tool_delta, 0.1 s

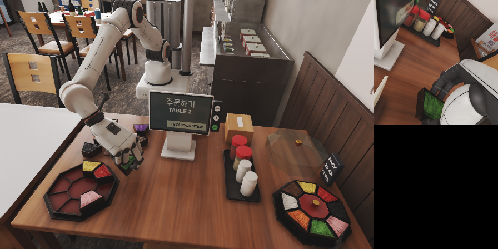R -200 623 587, 0 100 1, 94 1 -35, 51, tips 22 28 177, 34 100 178, 9 99 178, -14 58 85, -30 58 77. Base. Camera 719, 3 60 80, 100 -5 0

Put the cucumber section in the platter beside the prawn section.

R475486494500500519485t501520496i499490498m500489497r499501496l500501497
